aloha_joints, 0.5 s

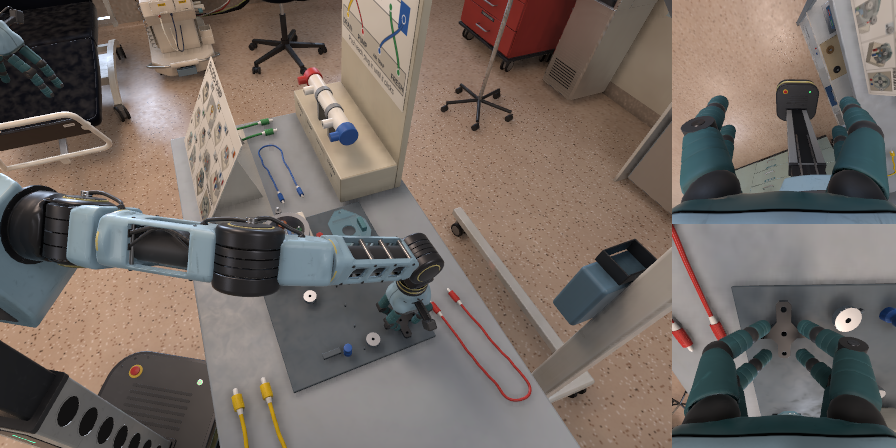R joints 42 104 -88 56 -52 61 2, 177 -753 51, 0 0 -100, -51 86 0, 27, tips 19 -22 131, 19 22 131, -19 22 131, -19 -22 131. L joints 105 35 -72 94 -75 115 -26, 446 138 356, 0 0 -100, 0 -100 0, 112, tips 19 66 131, 19 -66 131, -19 -66 131, -19 66 131. Torso joints 736. Base. Camera -233 -677 848, 62 10 -78, 16 -99 0
[1.830, 0.617, -1.265, 1.639, -1.305, 2.001, -0.457, 1.00, 0.019, 0.066, 0.131, 0.019, -0.066, 0.131, -0.019, -0.066, 0.131, -0.019, 0.066, 0.131, 0.728, 1.816, -1.532, 0.986, -0.906, 1.066, 0.035, 0.24, 0.019, -0.022, 0.131, 0.019, 0.022, 0.131, -0.019, 0.022, 0.131, -0.019, -0.022, 0.131, 0.736, 0.000, 0.000, 0.000]

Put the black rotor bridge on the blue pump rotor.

[1.830, 0.618, -1.265, 1.640, -1.305, 2.001, -0.457, 1.00, 0.019, 0.066, 0.131, 0.019, -0.066, 0.131, -0.019, -0.066, 0.131, -0.019, 0.066, 0.131, 0.723, 1.782, -1.565, 0.960, -0.877, 1.036, 0.020, 0.24, 0.019, -0.022, 0.130, 0.019, 0.022, 0.131, -0.019, 0.022, 0.131, -0.019, -0.022, 0.131, 0.736, 0.000, 0.000, 0.000]
